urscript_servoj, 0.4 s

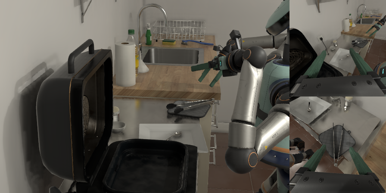R joints 66 123 -75 112 -42 55 -63, 317 -467 128, 54 41 -73, 61 -79 1, 80. L joints 64 50 5 136 -80 91 21, 333 159 378, 59 -72 -36, -79 -61 -8, 80. Torso joints 328. Camera 352 1507 760, 13 -93 -34, -99 -14 0
servoj([1.1550, 2.1490, -1.3085, 1.9484, -0.7342, 0.9605, -1.1043]) # right
rq_move(1) # right
servoj([1.1091, 0.8685, 0.0895, 2.3752, -1.3898, 1.5923, 0.3682]) # left
rq_move(0) # left
set_torso([0.328])

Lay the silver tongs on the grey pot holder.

servoj([1.1373, 2.1932, -1.2184, 1.9183, -0.7327, 1.0753, -1.0782]) # right
servoj([1.1063, 0.8683, 0.0908, 2.3761, -1.3906, 1.5918, 0.3670]) # left
